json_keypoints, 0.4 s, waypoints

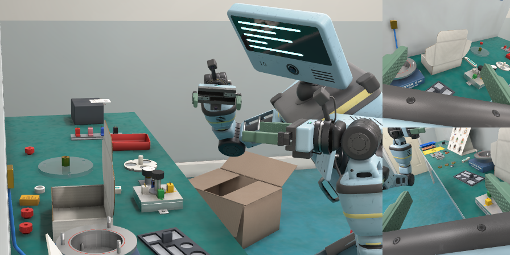R 418 -52 230, 7 100 -7, 100 -7 3, 110. L 383 448 298, 90 -43 -7, -44 -90 -9, 110. Base. Camera 592 1689 659, -6 -96 -27, -100 5 3
{"right": {"points": [409.4, -171.4, 238.6, 353.1, -47.5, 228.5, 482.7, -56.5, 232.0]}, "left": {"points": [274.9, 499.7, 306.5, 354.6, 389.8, 292.2, 411.2, 506.3, 303.8]}, "base": [0.0, 0.0, 0.000]}

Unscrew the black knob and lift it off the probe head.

{"right": {"points": [409.2, -171.2, 238.7, 352.8, -47.3, 228.6, 482.4, -56.2, 232.1]}, "left": {"points": [274.8, 499.9, 306.3, 354.4, 390.0, 292.1, 411.1, 506.4, 303.7]}, "base": [-2.3, 12.2, -0.004]}
